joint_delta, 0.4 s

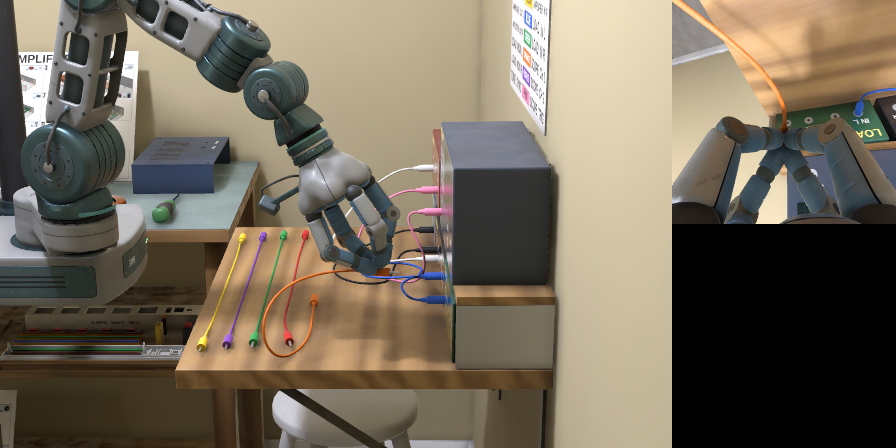R joints 64 -46 7 121 -1 21 -47, 566 -280 130, 50 -14 -85, 77 53 36, 3, tips 0 -14 154, 13 0 155, 0 8 152, -9 0 152. Torso joints 552. Base. Camera 567 -1697 604, -4 96 -29, 100 3 -2

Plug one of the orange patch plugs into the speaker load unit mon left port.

R508521636461409428368497t500520487i469500476m500475479r526500480 B500500500
